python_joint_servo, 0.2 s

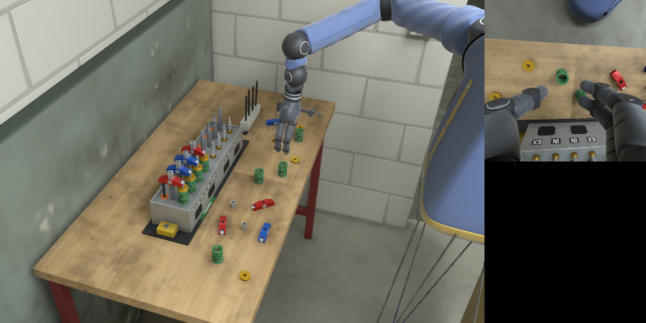R joints 77 57 -91 118 -77 -12 58, 639 -292 139, 5 9 -99, -3 100 9, 54, tips 0 -41 177, 15 35 178, -15 35 178. Torso joints 877. Base. Camera 251 1156 1162, 29 -75 -60, -93 -36 0
arm.servo_j([1.349, 0.987, -1.582, 2.056, -1.350, -0.202, 1.010])
arm.gripper.move(0.054)
arm.move_thumb(0.000, -0.041, 0.177)
arm.move_index(0.015, 0.035, 0.178)
arm.move_middle(-0.015, 0.035, 0.178)
torso.move(0.877)
base.move(0.000, 0.000, 0.000)

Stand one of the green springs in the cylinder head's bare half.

arm.servo_j([1.403, 0.942, -1.694, 2.022, -1.333, -0.203, 1.030])
arm.gripper.move(0.038)
arm.move_thumb(0.000, -0.028, 0.174)
arm.move_index(0.015, 0.023, 0.175)
arm.move_middle(-0.015, 0.023, 0.175)
